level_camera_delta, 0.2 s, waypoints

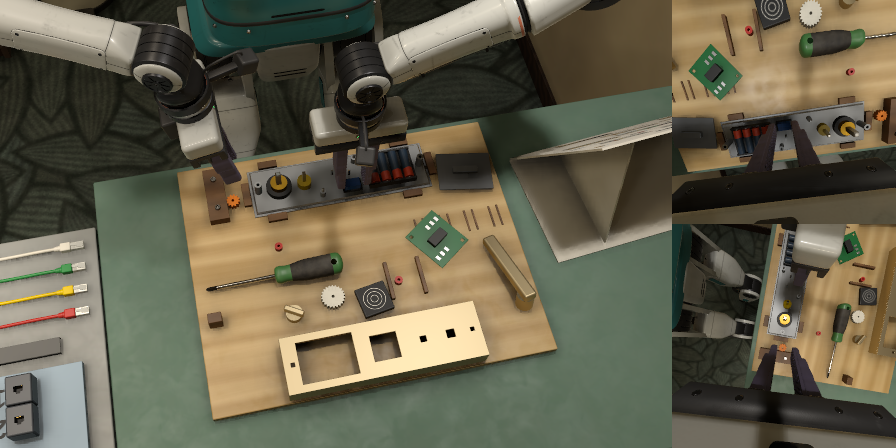R -127 978 584, 19 98 5, 25 0 -97, 26. L 55 1059 615, 0 100 0, -98 0 -21, 29. Base. Camera 1904, 2 89 45, 100 -3 0

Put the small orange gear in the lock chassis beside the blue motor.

R500530500499503504504 L509478492500507500515
